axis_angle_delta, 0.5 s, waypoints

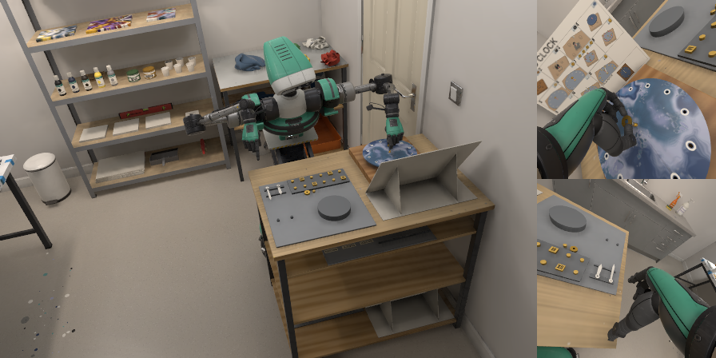R 385 -235 162, 1 11 -99, 96 -27 -2, 70, tips 15 -12 123, 16 102 125, 6 44 74, -10 40 66, -22 39 60. L 486 372 97, -1 0 -100, -97 26 0, 9, tips 17 -30 107, 18 -62 108, 6 -45 63, -10 -42 56, -22 -41 51. Base. Camera 2097 -416 1246, -80 10 -59, 21 97 -12

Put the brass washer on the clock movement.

right position: 0.0 0.0 0.0; gripper: 7.0; thumb: 0.0 0.0 0.0; index: 0.0 0.3 -0.1; middle: 0.0 0.0 0.0; ring: 0.0 0.0 0.0; little: 0.0 0.0 0.0
left position: -0.1 0.0 -0.5; gripper: 0.0; thumb: 0.0 -0.3 -0.2; index: 0.1 0.6 -0.3; middle: 0.0 0.0 0.0; ring: 0.0 0.0 0.0; little: 0.1 0.0 0.1
base: 0.0 0.0 0.0
